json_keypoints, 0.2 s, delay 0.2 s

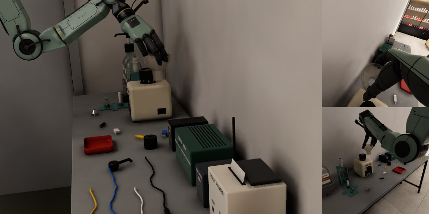R 560 -330 242, 39 -7 -92, -21 -98 -1, 90, tips 19 -6 149, 31 103 150, 8 104 150, -14 50 69. Camera -233 -1767 528, 47 84 -27, 86 -50 -6
{"arm": {"points": [513.2, -321.5, 352.1, 571.8, -276.3, 242.8, 548.7, -384.1, 241.4], "thumb": [19.5, -6.2, 149.4], "index": [30.6, 102.7, 150.3], "middle": [7.8, 103.6, 149.8], "ring": [-13.7, 50.1, 69.0]}}

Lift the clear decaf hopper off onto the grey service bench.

{"arm": {"points": [511.7, -378.7, 258.5, 570.7, -345.4, 148.7, 546.5, -437.3, 148.9], "thumb": [19.8, 10.4, 152.5], "index": [29.7, 92.7, 150.1], "middle": [7.8, 95.7, 148.8], "ring": [-13.7, 50.9, 67.4]}}
